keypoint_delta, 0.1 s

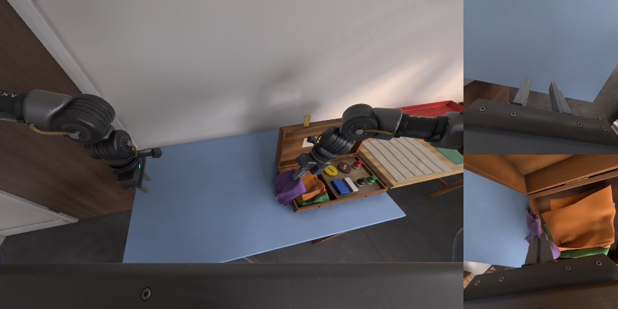R 265 551 323, -30 95 -6, 93 31 19, 3. L -302 495 259, 0 100 0, 20 0 -98, 36. Base. Head 0 52. Camera 647, 0 78 62, 100 0 0

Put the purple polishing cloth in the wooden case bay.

R524506505495497499487496498 L500500500 B500500500 E500500
